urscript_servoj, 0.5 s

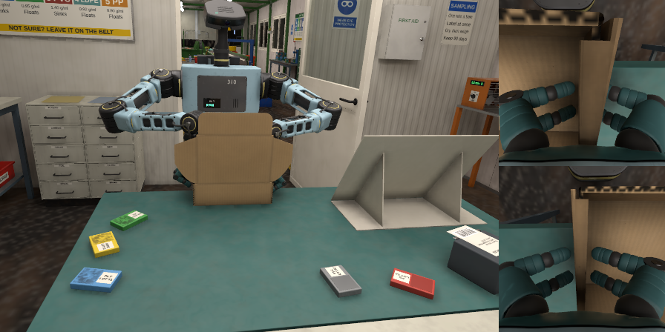R joints 66 37 -75 104 72 -95 -26, 453 -118 886, 1 0 -100, 1 100 0, 23, tips 19 -20 107, 19 19 107, -19 19 107, -19 -19 107. L joints 70 37 -84 102 73 -87 -27, 454 119 857, 0 0 -100, 1 100 0, 17, tips 19 18 107, 19 -15 106, -19 -15 106, -19 17 107. Torso joints 689. Base. Camera 1522 -132 1347, -93 17 -34, 16 99 4
servoj([1.1596, 0.6400, -1.3025, 1.8107, 1.2481, -1.6543, -0.4493]) # right
rq_move(203) # right
set_thumb([0.019, -0.020, 0.107]) # right
set_index([0.019, 0.019, 0.107]) # right
set_middle([-0.019, 0.019, 0.107]) # right
set_ring([-0.019, -0.019, 0.107]) # right
servoj([1.2266, 0.6516, -1.4610, 1.7721, 1.2796, -1.5231, -0.4668]) # left
rq_move(216) # left
set_thumb([0.019, 0.018, 0.107]) # left
set_index([0.019, -0.015, 0.106]) # left
set_middle([-0.019, -0.015, 0.106]) # left
set_ring([-0.019, 0.017, 0.107]) # left
set_torso([0.689])
set_base([0.000, 0.000, 0.0000])

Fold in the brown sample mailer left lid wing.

servoj([1.3028, 0.4575, -1.2745, 1.7981, 1.3274, -1.7753, -0.2858]) # right
rq_move(122) # right
set_thumb([0.019, -0.038, 0.120]) # right
set_index([0.019, 0.037, 0.119]) # right
set_middle([-0.019, 0.037, 0.119]) # right
set_ring([-0.019, -0.037, 0.120]) # right
servoj([1.3272, 0.7174, -1.3648, 1.9147, 1.4135, -1.6473, -0.4085]) # left
rq_move(226) # left
set_thumb([0.019, 0.015, 0.109]) # left
set_index([0.019, -0.012, 0.109]) # left
set_middle([-0.019, -0.014, 0.110]) # left
set_ring([-0.019, 0.014, 0.109]) # left
set_torso([0.691])
